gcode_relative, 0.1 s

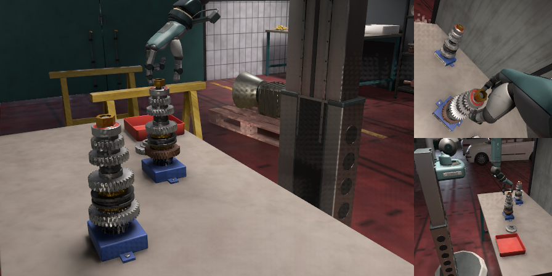R 500 0 1032, 0 0 -100, 100 -4 0, 34, tips 15 14 125, 15 83 125, 6 43 74. Base. Camera 983 873 1201, -54 -78 -31, -82 58 -2

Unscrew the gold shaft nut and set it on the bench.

G91 G1 X-4.2 Y7.0 Z0.1 A0.0 B-0.1 C0.9 S19.6
